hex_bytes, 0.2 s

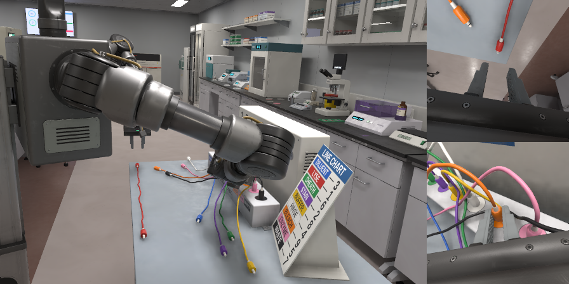R 139 426 1117, 47 47 74, 84 0 -54, 15. L -312 407 1430, -10 90 43, -97 0 -23, 32. Base. Camera 519, 1 25 97, 100 -5 0

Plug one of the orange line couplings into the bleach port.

7FD7F77F980A80280CFF5800800800800800800B4E800800800
